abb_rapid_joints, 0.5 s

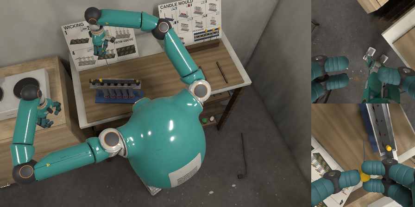R joints 134 31 -85 60 -57 101 111, 471 32 1216, 0 1 -100, -64 77 1, 1, tips 0 -12 129, 12 6 130, -12 6 130. L joints 113 110 -79 118 -65 101 -26, 325 399 1124, 1 0 -100, 49 -87 0, 32, tips 0 25 129, 12 -24 131, -12 -24 131. Torso joints 470. Base. Camera -369 249 2193, 40 -25 -88, -55 -84 -2
T_ROB_R: MoveAbsJ [134.4,30.5,-84.8,60.3,-56.8,100.9,110.6], vmax, fine, tool0;
T_ROB_R: g_MoveTo 0.8;
T_ROB_R: Set_thumb [0.0,-11.5,128.6];
T_ROB_R: Set_index [11.5,6.4,129.7];
T_ROB_R: Set_middle [-11.5,6.5,129.9];
T_ROB_L: MoveAbsJ [112.5,110.4,-78.9,118.5,-64.9,100.7,-26.5], vmax, fine, tool0;
T_ROB_L: g_MoveTo 31.7;
T_ROB_L: Set_thumb [0.0,24.9,129.2];
T_ROB_L: Set_index [11.5,-24.0,130.6];
T_ROB_L: Set_middle [-11.5,-23.9,130.5];
Set_torso [469.9];
Set_base [0.0,0.0,0.0];

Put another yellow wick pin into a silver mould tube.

T_ROB_R: MoveAbsJ [135.5,29.6,-84.2,62.7,-55.8,100.0,114.1], vmax, fine, tool0;
T_ROB_R: g_MoveTo 0.1;
T_ROB_R: Set_thumb [0.0,-7.6,126.8];
T_ROB_R: Set_index [11.5,2.9,128.0];
T_ROB_R: Set_middle [-11.5,3.0,128.2];
T_ROB_L: MoveAbsJ [112.5,110.6,-78.9,118.5,-64.8,100.6,-26.6], vmax, fine, tool0;
T_ROB_L: Set_thumb [0.0,25.7,129.1];
T_ROB_L: Set_index [11.5,-23.9,130.7];
T_ROB_L: Set_middle [-11.5,-24.6,130.8];
Set_base [-0.1,-0.1,0.0];
